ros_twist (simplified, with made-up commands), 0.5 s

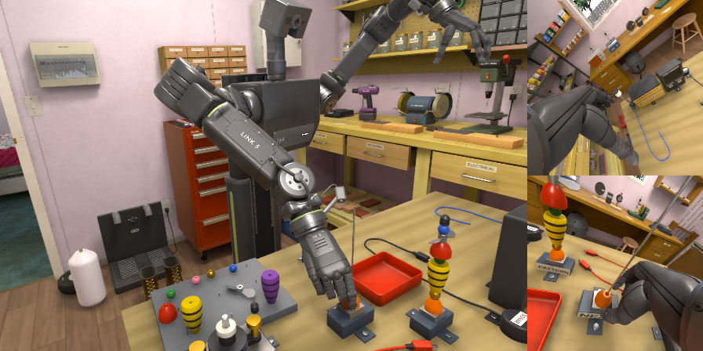R 599 -383 62, 16 23 -96, 84 -54 1, 24, tips 12 14 104, 13 64 105, 5 37 62, -8 34 53, -18 32 49. L 554 133 425, 0 0 -100, -100 0 0, 81, tips 13 10 103, 18 -89 104, 3 -90 105, -11 -90 102, -24 -88 86. Base. Camera 852 -763 419, -72 62 -31, 66 75 -5

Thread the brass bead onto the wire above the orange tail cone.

right_twist: {linear: {x: -0.173, y: -0.084, z: 0.076}, angular: {x: 0.03, y: -0.01, z: 0.23}}
right_gripper: {position: 0.024}
right_thumb: {thumb_x: 0.000, thumb_y: 0.000, thumb_z: 0.000}
right_index: {index_x: 0.000, index_y: 0.000, index_z: 0.000}
right_middle: {middle_x: 0.000, middle_y: 0.000, middle_z: 0.000}
right_ring: {ring_x: 0.000, ring_y: 0.000, ring_z: 0.002}
right_little: {little_x: 0.000, little_y: 0.001, little_z: 0.002}
left_twist: {linear: {x: -0.001, y: 0.000, z: 0.000}, angular: {x: 0.00, y: 0.00, z: 0.00}}
left_gripper: {position: 0.081}
left_thumb: {thumb_x: 0.000, thumb_y: 0.000, thumb_z: 0.000}
left_index: {index_x: 0.000, index_y: 0.000, index_z: 0.000}
left_middle: {middle_x: 0.000, middle_y: 0.000, middle_z: 0.000}
left_ring: {ring_x: 0.000, ring_y: 0.000, ring_z: 0.000}
left_little: {little_x: 0.000, little_y: 0.000, little_z: 0.000}
cmd_vel: {linear: {x: 0.000, y: 0.000}, angular: {z: 0.000}}
